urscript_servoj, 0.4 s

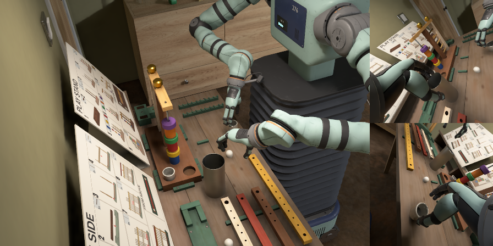R joints 55 30 -86 124 42 -86 92, 295 32 66, 0 0 -100, 72 69 0, 60, tips 13 3 105, 18 76 105, 3 75 105. L joints 6 70 -6 116 110 -60 -6, 406 301 184, 5 -22 -97, -70 68 -19, 51, tips 12 -7 105, 18 -71 105, 4 -71 105. Torso joints 308. Base. Camera 691 941 882, -18 -75 -64, -95 30 -9
servoj([0.9536, 0.5309, -1.4933, 2.1585, 0.7251, -1.4933, 1.5974]) # right
rq_move(65) # right
set_thumb([0.013, 0.003, 0.105]) # right
set_index([0.018, 0.076, 0.105]) # right
set_middle([0.003, 0.075, 0.105]) # right
servoj([0.0966, 1.2227, -0.0983, 2.0177, 1.9124, -1.0548, -0.0989]) # left
rq_move(94) # left
set_thumb([0.012, -0.007, 0.105]) # left
set_index([0.018, -0.071, 0.105]) # left
set_middle([0.004, -0.071, 0.105]) # left
set_torso([0.308])
set_base([0.000, 0.000, 0.0000])

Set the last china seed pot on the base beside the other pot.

servoj([0.9557, 0.5319, -1.4910, 2.1596, 0.7291, -1.4948, 1.5971]) # right
rq_move(66) # right
set_thumb([0.013, 0.004, 0.104]) # right
set_index([0.018, 0.075, 0.105]) # right
servoj([-0.5063, 1.1985, 0.3712, 2.2645, 1.9281, -0.8985, -0.0558]) # left
rq_move(92) # left
set_torso([0.307])
set_base([0.000, 0.000, -0.0003])
